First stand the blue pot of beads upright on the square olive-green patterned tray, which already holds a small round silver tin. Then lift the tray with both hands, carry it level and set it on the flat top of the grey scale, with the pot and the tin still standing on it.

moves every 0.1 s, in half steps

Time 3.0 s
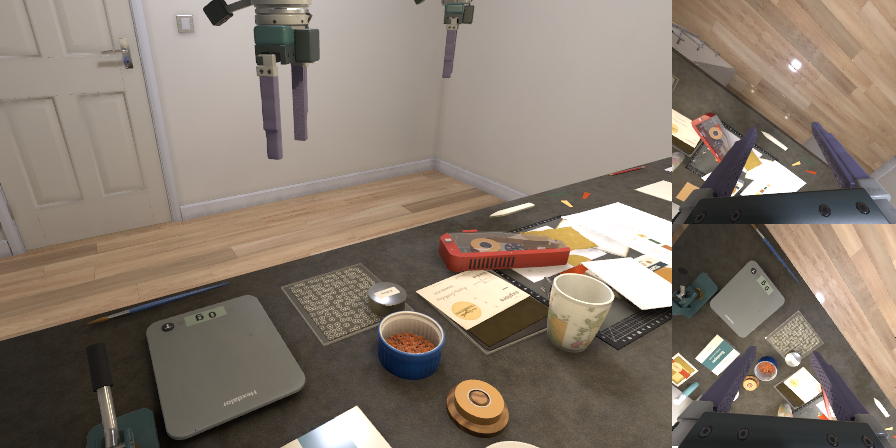C527 R483540386500600500528500596080e429478376 L564533510500600500528500596080e513470530

hold
R500504500 L500504500
R500512500e500512500 L500512500e500512500
R500522500e500524500 L500522500e500524500
R499534502e500536500 L500534500e500536500
R500544500e500542500 L500544500e500542500
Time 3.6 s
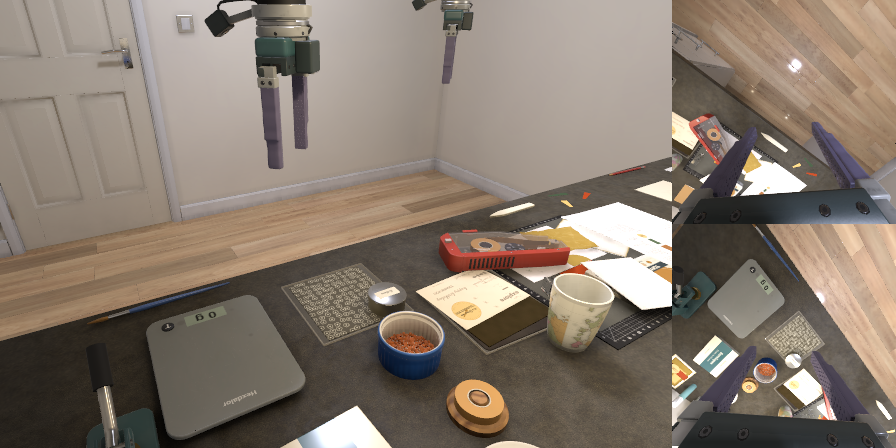C527 R483544386500600500528500596080e429482376 L564536510500600500528500596080e513474530

R500556500e499548502 L500556500e499548497
R500554500e499548502 L500554500e499548497
R500550500e499548502 L500550500e500548500
R500548500e500548500 L500548500e500546500
R500548500e500548500 L500548500e500548500
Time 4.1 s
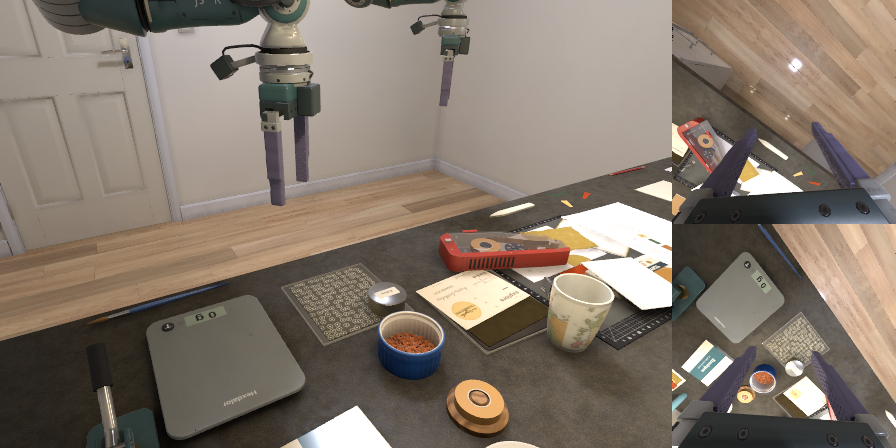C527 R483557386500600500528500596080e429494377 L564549510500600500528500596080e513486530

R500548500e500548500 L500548500e500548500
R500546500e500548500 L500548500e500548500
R500544500e500546500 L500546500e500546500
R500544500e500544500 L500544500e500546500
R500544500e501544498 L500542500e500544500
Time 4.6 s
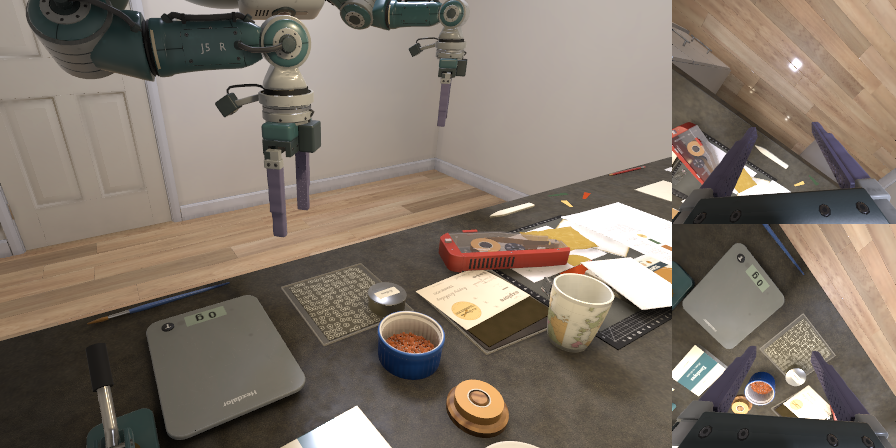C527 R483569387500600500528500596080e429505377 L564561510500600500528500596080e513497530

R500544500e500546500 L500544500e500546500
R500548500e500546500 L500546500e500546500
R500546500e500546500 L500546500e500546500
R500546500e500546500 L500546500e500546500
R501544498e500546500 L500544500e500546500
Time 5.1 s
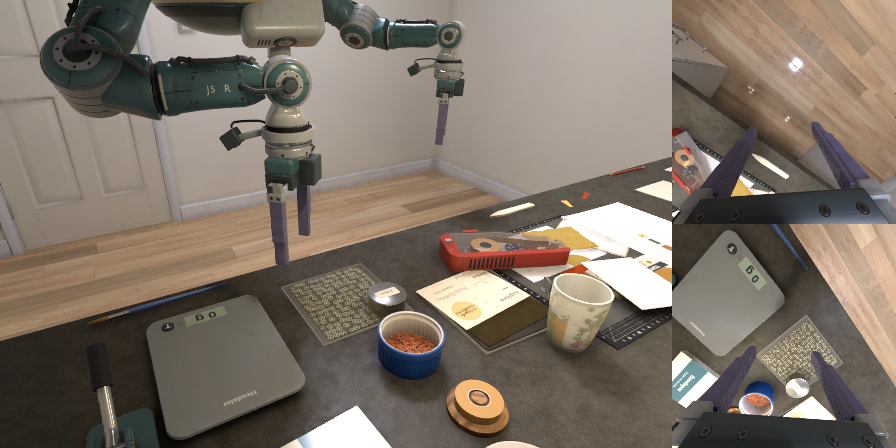C527 R483580386500600500528500596080e429517377 L564572510500600500528500596080e513509530

R500546500e500546500 L500546500e500546500
R500544500e500544500 L500544500e500544500
R500538500e501542498 L500540500e501542503
R500528500e499538496 L500528500e501538504
R500516500e499526496 L500516500e501526504
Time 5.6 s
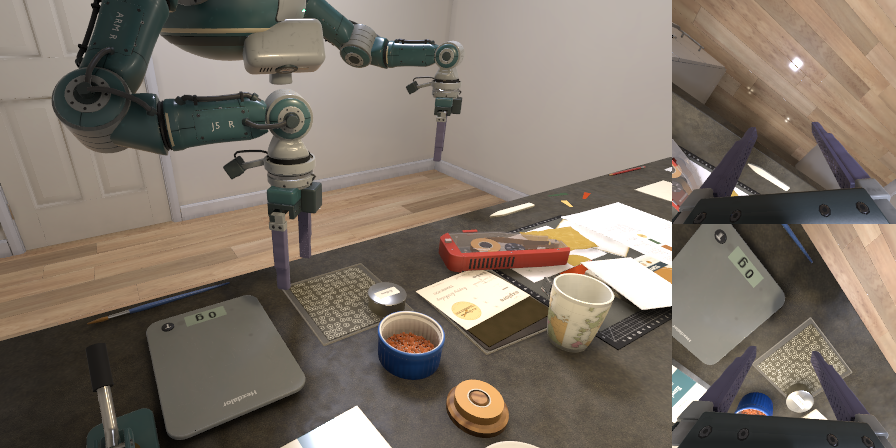C527 R483589386500600500528500596080e429527376 L564582510500600500528500596080e513519530

hold
hold
hold
hold
hold
R508494496497492503460 L496500492498510499460
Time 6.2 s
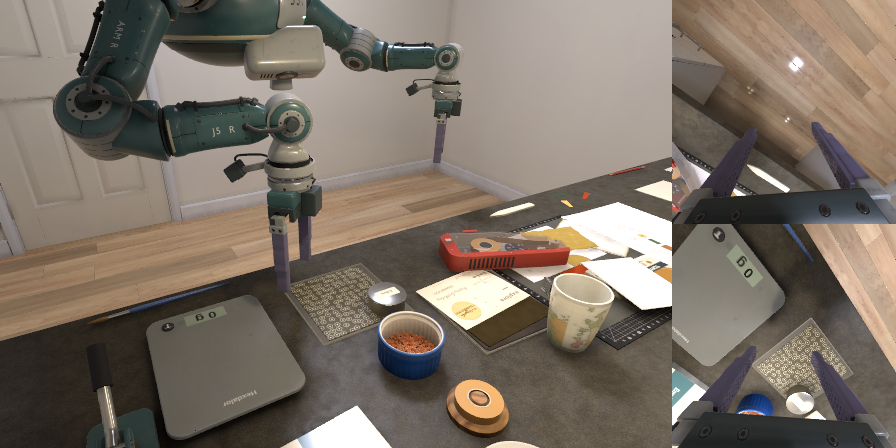C527 R483591386500600500528500596080e429528376 L564583510500600500528500596080e513520531

R520484492492480506460 L493498485494522498460
R537468485486462510460 L486496474491538495460
R549456481482450515500 L479496463487554494500
R559448476480440521460e602480486 L473494455484564490460
R562444475481436525460e610462482 L472492452483568488460
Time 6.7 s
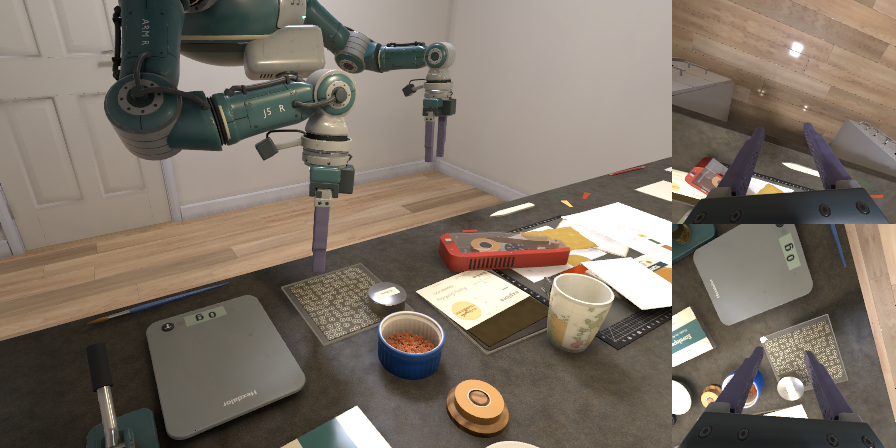C527 R494581382491598485489514598055e444528374 L560581502504599490564505577052e510522534

R562442473482436528500e611448485 L472492452484570486465
R562442473484438528500e604444493 L472494452486570485500
R556448477487446527500e589446501 L472494452487570483500
R546456482490456524500e572450506 L472492452486570480500
R532468488492470516500e549462504 L472492452487568477500
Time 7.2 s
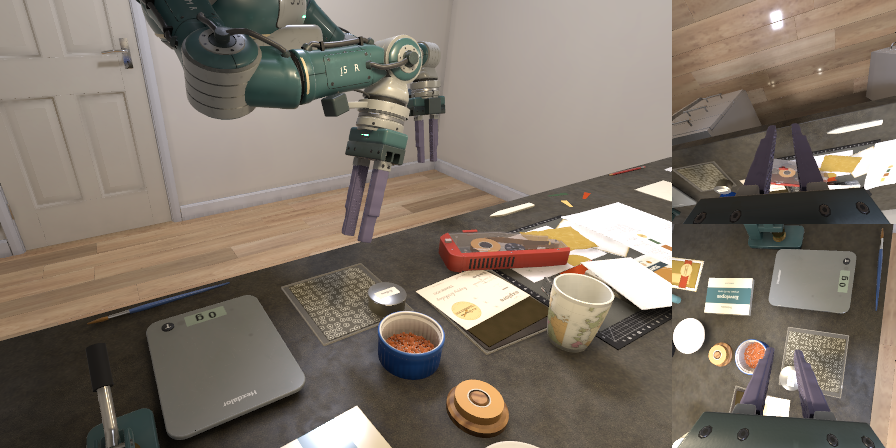C527 R507569377479592467444517581029e467515373 L553579490508596475596499527022e505523540

R520480490496482511500e530474504 L472492452488568475500
R513490494497488508500e516482501 L470492452488566473500
R511492498498490506500e516484503 L472490452489566471500
R510492497498490506500e514486503 L473490450489566469500
R510490495498490506500e514486503 L472490452490566467500
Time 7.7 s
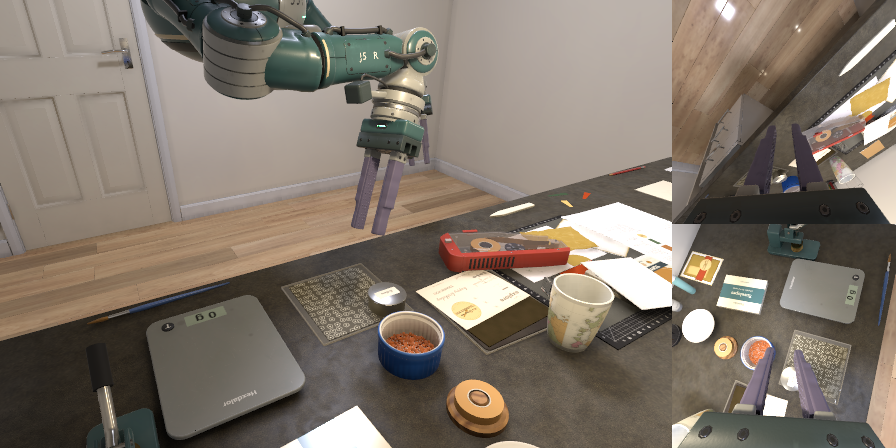C527 R510566375477590462435514574029e473510374 L546577478513591460593475474022e502524543

R510490495498492506500e514484503 L472490452491564465500
R510492497498492506500e513486505 L472490452491564463500
R510492497498492506500e513486505 L472490452492562461500
R510490497500490506500e513486505 L472490452493560459500
R510490497500490506500e513486505 L472490452492560455500
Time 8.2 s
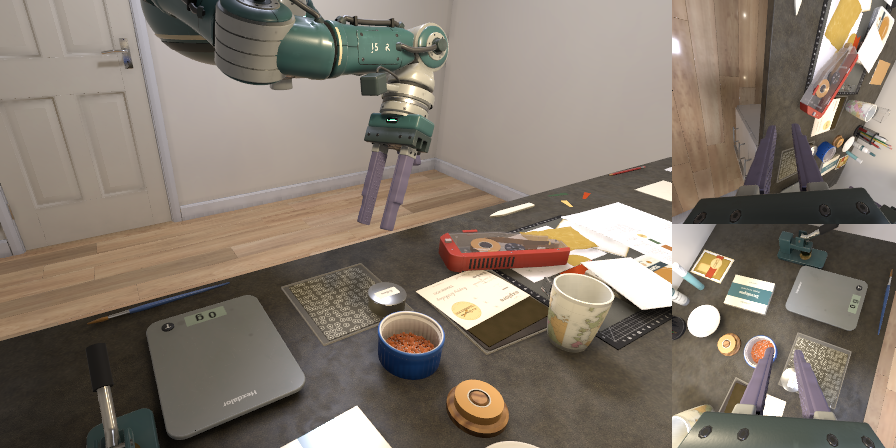C527 R512564375475588460428511569029e477506375 L539575466517583447556447436022e500524545

R510490495498490506500e513484505 L472490452493558453500
R510492497498492506500e514486507 L472490452495556454500
R510492497497492508500e513484506 L472490452495554452500
R510490495497492508500 L472488452496554450500
R510490497500490506500 L471490454496552450500
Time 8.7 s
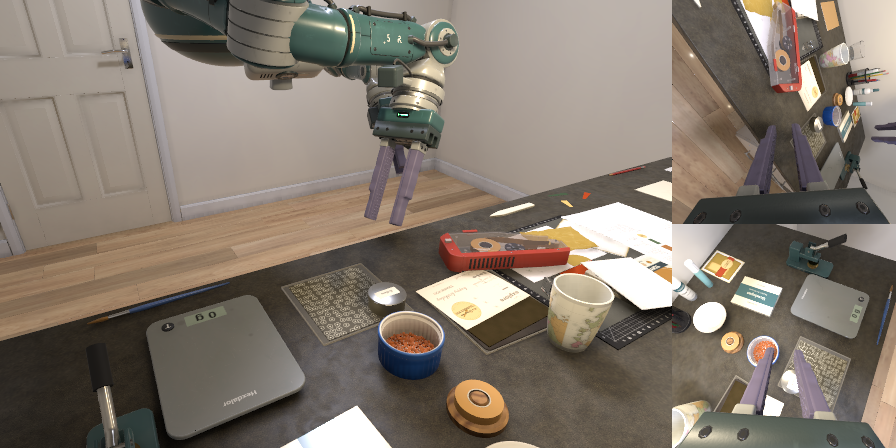C527 R514561374473586456423508563029e480503376 L532572455521573435496434425022e498526545

R510490497500490506500e513486506 L472488452497550448500
R510492495498492506500e516486510 L472490452495548446500
R510492495497492508500e515486511 L473488455496546444500
R510490497499492508500e513486511 L471488454499544442500
R510490497500492506500e512484508 L471488454499542442500
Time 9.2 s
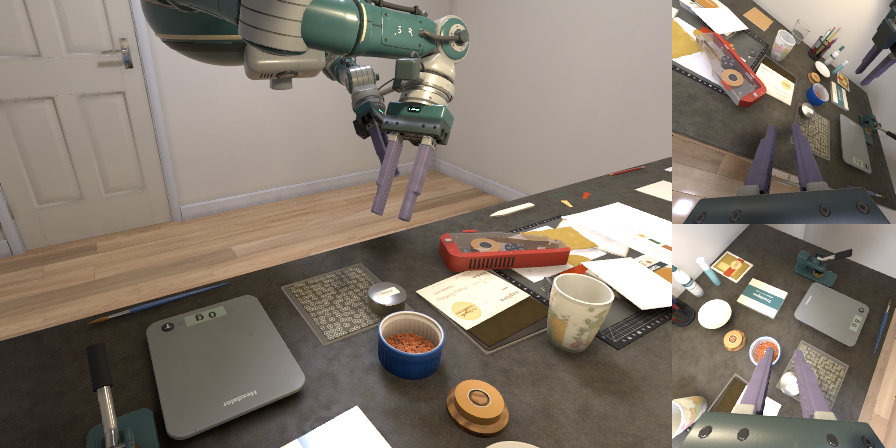C527 R517559373471584454418504557029e483500379 L525569443524561424440448439022e497528543

R510490497500492506500e512486508 L471490454499540442500
R510492497498492506500e513488511 L474490457499538442500
R510492497498492506500e511488510 L476490460500534445500
R508494496498494506500e509486510 L479490468500526458500
R505496498499496504500 L484494478500518470500
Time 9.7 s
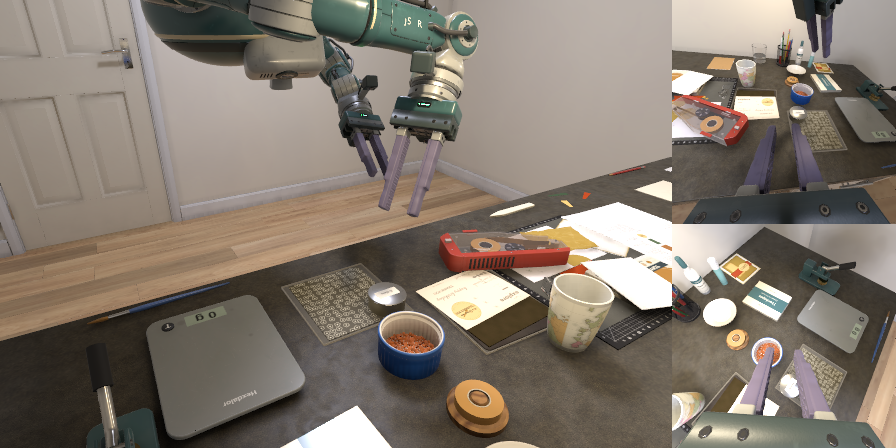C527 R519557372470582451415500552029e486496381 L520567434526549417410481461022e496531539

L493498489499508485500
L499500497
hold
L502500501500500500500
hold
R500502500 L500504500
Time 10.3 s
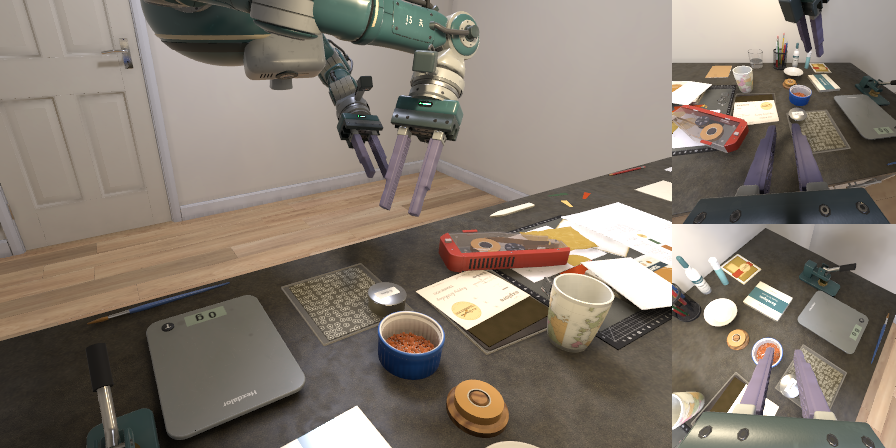C527 R519557372470582451415500552029e487496381 L519567433526548416408486463022e496532538

R500514500e501512498 L500514500e500514500
R500530500e501528498 L500528500e500530500
R500544500e500542500 L500544500e500544500
R500554500e500550500 L500554500e498548499
R500556500e500552500 L500556500e496550499
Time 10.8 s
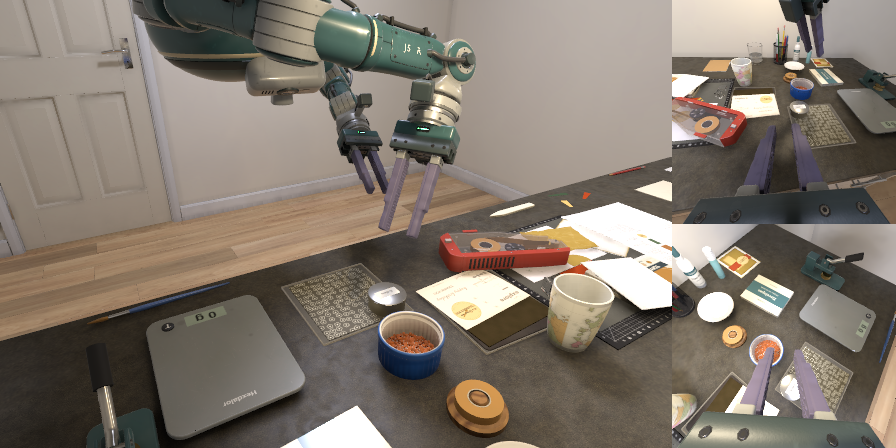C527 R519565372470582451415500552029e487503382 L519575433526548416408486463022e496539538

R500552500e500550500 L500552500e498548499
R500546500e500546500 L500546500e500546500
R500544500e498546499 L500544500e500546500
R500544500e498546499 L500544500e500546500
R500546500e498546499 L500546500e500546500
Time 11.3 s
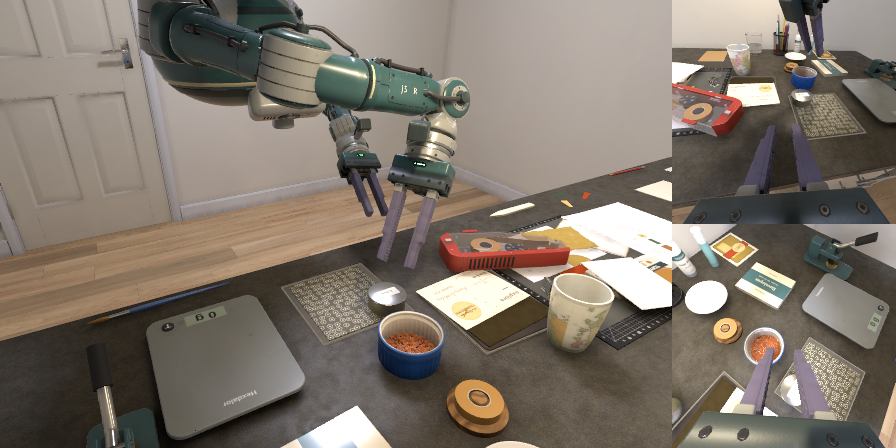C527 R519578372470582451415500552029e487515382 L519588433526548416408486463022e495551538

R500546500e500544500 L500546500e500546500
R500546500e500544500 L500544500e500546500
R500538500e499542497 L500538500e502544501
R500524500e499532496 L500526500e504534501
hold
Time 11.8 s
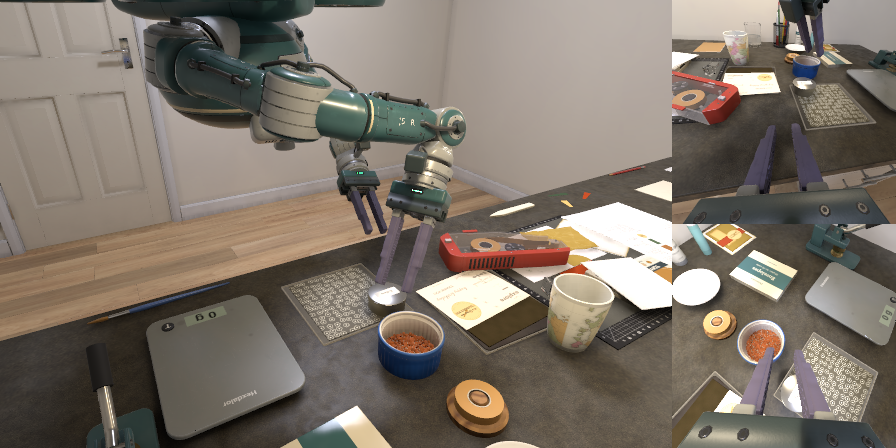C527 R519587372470582451415500552029e487525381 L519597433526548416408485463022e496561538

hold
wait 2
R500502500
hold
R498510495
R493520489
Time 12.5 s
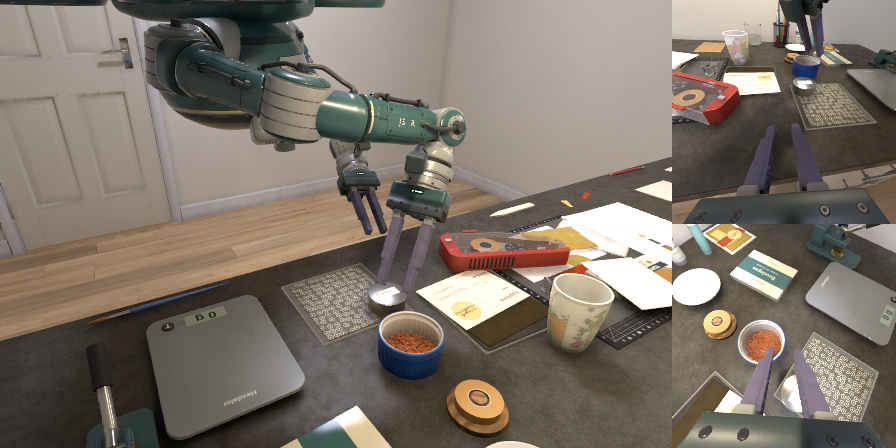C527 R519587372470582451415500552029e486526381 L519597433526548416408486463022e496562538

R487536481
R483548475
R483550475
R485544476
R491532482
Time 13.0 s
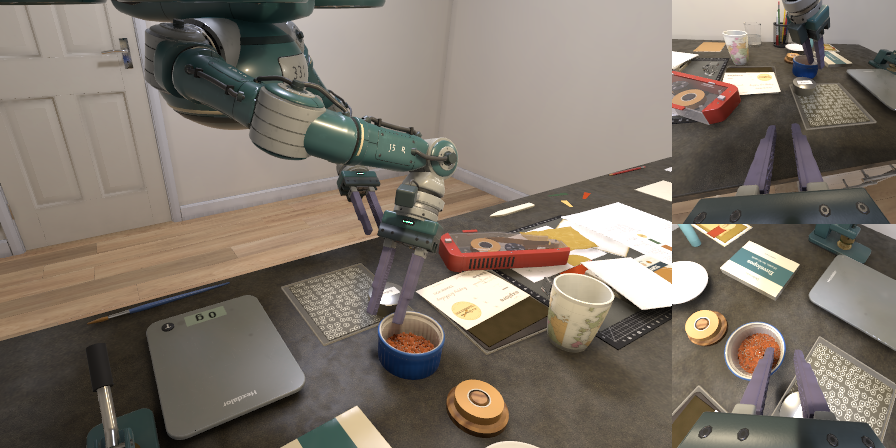C527 R516596367470582451415500552029e484530379 L519597433526548416408485463022e496562538

R494522487
R498512495
hold
hold
R500500500500500500471
hold
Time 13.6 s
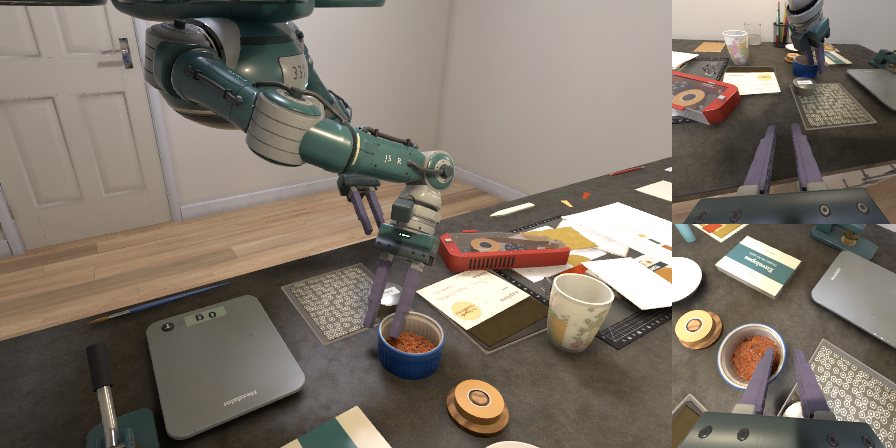C527 R515601365470582451415500552029e483532379 L519597433526548416408486463022e496562538

hold
hold
hold
hold
hold
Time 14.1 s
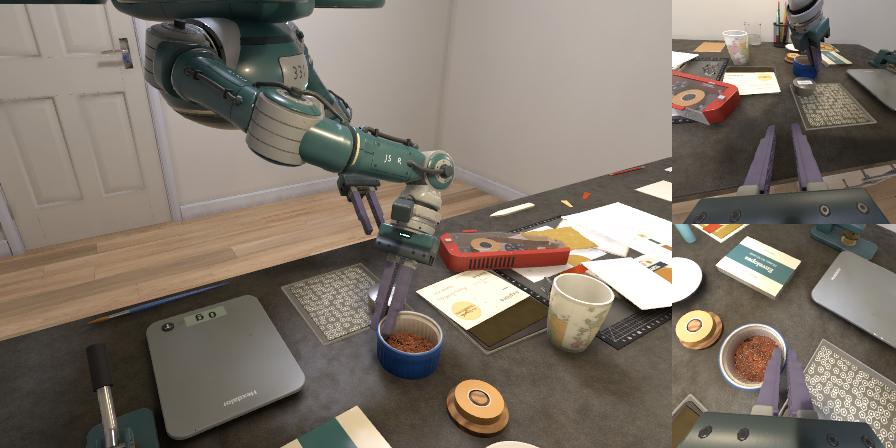C527 R515600365470582451415500552007e483532379 L519597433526548416408486463022e496562538

hold
hold
R499500502502498501500
hold
hold
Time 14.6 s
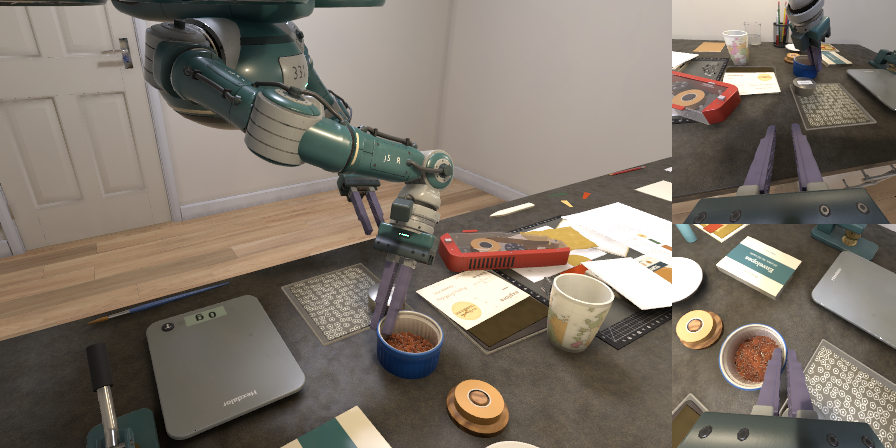C527 R515600365471582451414500552007e483532379 L519597433526548416408486463022e496562538

hold
R500490500
R499476502
R496458505
R492446512
R479448531e493466483
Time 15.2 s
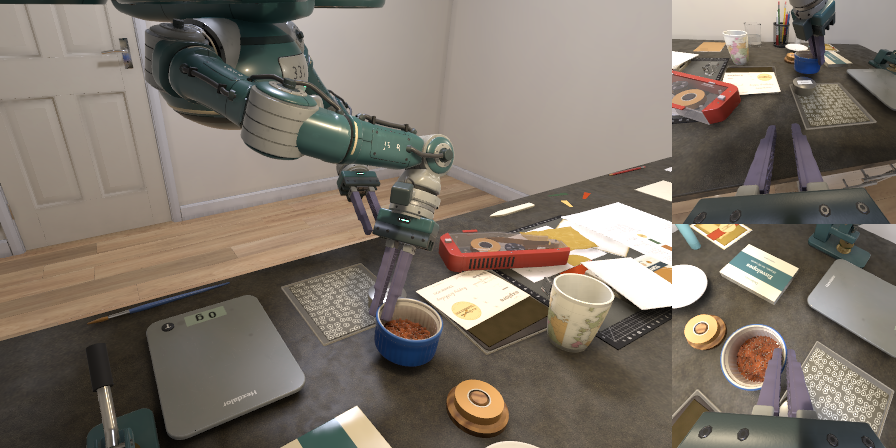C527 R514594366471582451414500551007e482528376 L519597433526548416408485463022e496562538

R465464554e499462489
R451482574e505464498
R446494585e511468506
R442500590e521464518
R440502589e527468526
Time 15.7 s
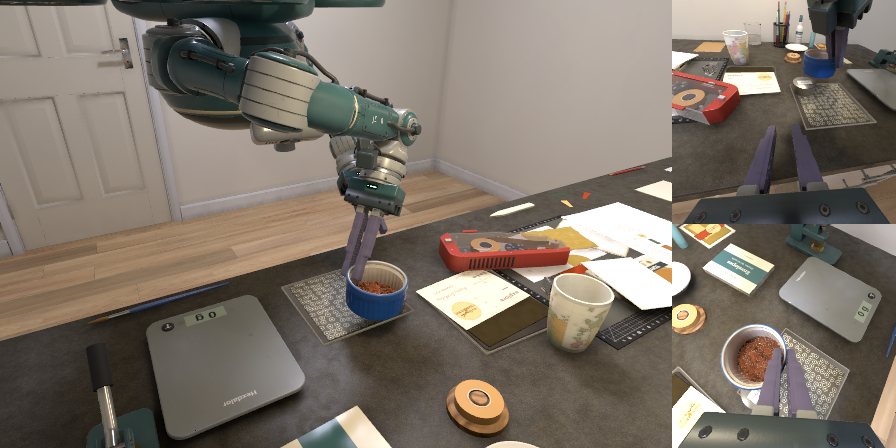C527 R503589383471582451414500551007e483520376 L519597433526548416408486463022e496562538

R441502587e531474534
R443504586e528492535
R451512576e528506537
R460524560e521524532
R474526538e514526526
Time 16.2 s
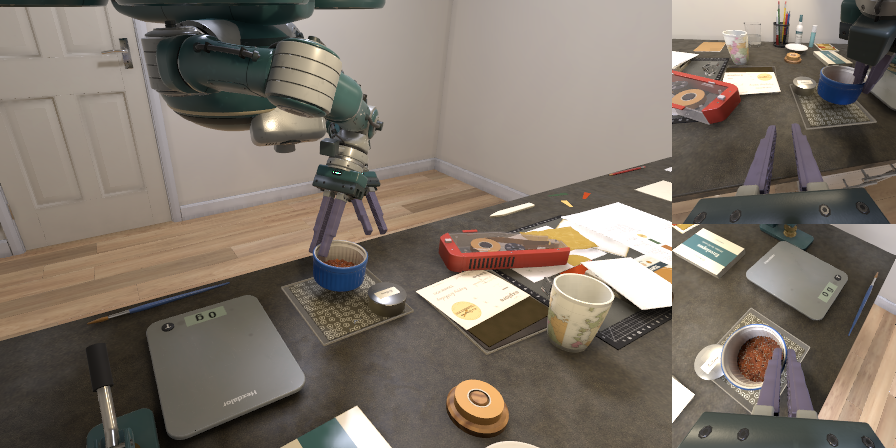C527 R490591402471582451414500551007e490519384 L519597433526548416408486463022e496562538

R486522523e509520518
R495516509e504510508
hold
L500498500
hold
